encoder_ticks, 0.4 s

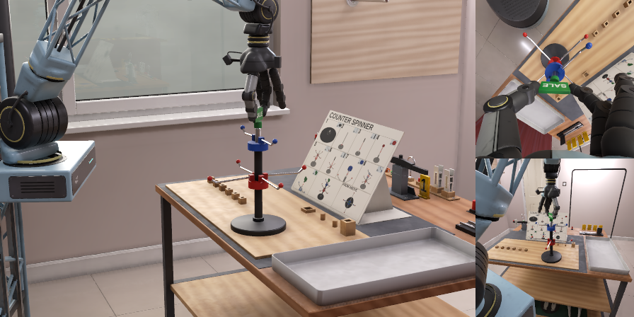R joints 33 29 63 104 -28 66 -26, 644 149 348, -1 0 -100, 42 91 -1, 52, tips 0 -39 176, 30 113 166, 0 36 177, -30 111 168. Torso joints 479. Base. Camera 564 -1870 702, 1 97 -24, 100 -1 -1
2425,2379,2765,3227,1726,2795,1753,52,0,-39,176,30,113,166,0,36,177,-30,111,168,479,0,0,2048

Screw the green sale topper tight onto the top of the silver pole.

2358,2327,2652,3227,1802,2766,2155,37,0,-19,171,30,100,175,0,6,169,-30,106,172,479,0,0,2048
